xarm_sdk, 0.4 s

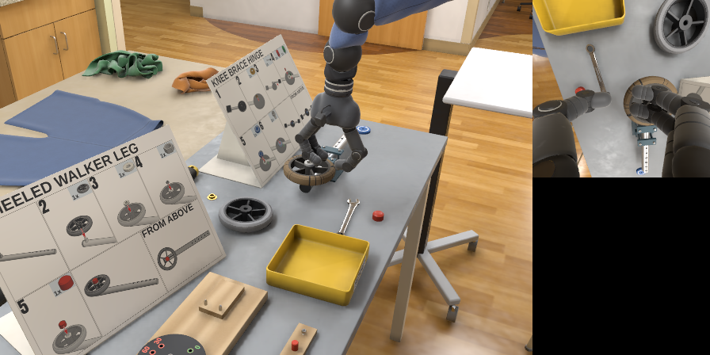R 721 -223 947, 3 2 -100, 100 8 3, 28, tips 0 -26 158, 15 25 160, -15 24 160. Base. Camera 116 740 1585, 55 -66 -51, -77 -64 1
arm.set_servo_cartesian([721.5, -222.9, 947.0, 178.0, -1.3, 94.4])
arm.set_gripper_position(155)
arm.move_thumb(0.0, -25.9, 158.4)
arm.move_index(15.2, 24.7, 160.1)
arm.move_middle(-15.2, 24.2, 160.0)
base.move(0.0, 0.0, 0.0)

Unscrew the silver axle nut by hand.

arm.set_servo_cartesian([792.1, -259.7, 933.0, 180.6, 0.0, 86.7])
arm.set_gripper_position(158)
arm.move_thumb(0.0, -26.6, 158.2)
arm.move_index(15.2, 24.9, 160.2)
arm.move_middle(-15.2, 24.4, 160.0)
